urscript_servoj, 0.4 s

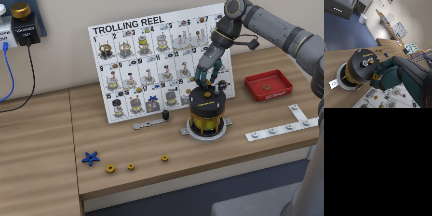R joints 36 84 91 62 -48 89 -84, 535 73 961, 1 0 -100, -36 93 0, 15, tips 13 26 105, 21 54 106, 5 54 105. Torso joints 578. Base. Camera -220 350 1658, 70 -13 -70, -23 -97 -6
servoj([0.6353, 1.4649, 1.5828, 1.0832, -0.8421, 1.5583, -1.4728])
rq_move(207)
set_thumb([0.013, 0.026, 0.105])
set_index([0.021, 0.054, 0.106])
set_middle([0.005, 0.054, 0.105])
set_torso([0.578])
set_base([0.000, 0.000, 0.0000])

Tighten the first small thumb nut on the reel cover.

servoj([0.4638, 1.4631, 1.5572, 0.8395, -0.8448, 1.7843, -1.7520])
rq_move(255)
set_thumb([0.013, 0.035, 0.103])
set_index([0.019, 0.046, 0.104])
set_middle([0.005, 0.050, 0.104])
